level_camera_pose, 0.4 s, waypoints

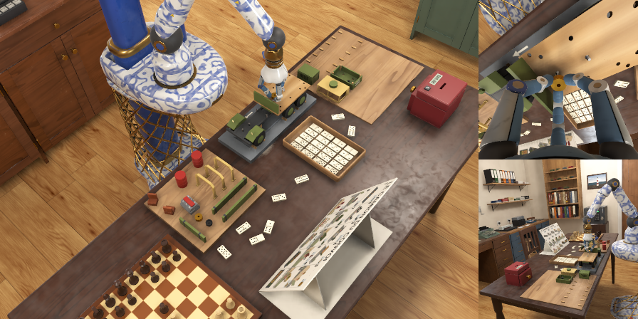R 45 1271 1224, 1 100 -1, 98 -1 -21, 19, tips 0 -17 146, 16 9 146, -15 8 146. Base. Camera 1398, -5 80 60, 100 6 0
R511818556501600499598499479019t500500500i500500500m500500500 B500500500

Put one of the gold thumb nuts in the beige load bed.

R510819557500600499598500479005t500505498i493496497m507496497
